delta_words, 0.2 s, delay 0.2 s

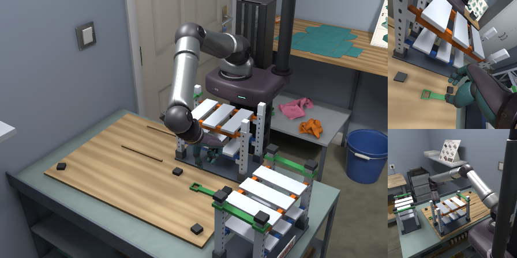R 19 844 1081, 1 100 -6, 75 3 66, 30, tips 15 25 125, 24 69 125, 6 69 125, -10 40 66, -21 39 60. Base. Camera 969, -1 55 83, 100 2 0

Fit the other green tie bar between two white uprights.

R right 15 down 50 near 25 tipaway 3 ccw 15 tipleft 1 open 1t500500500i500500500m500500500r500500500l500500500 B500500500
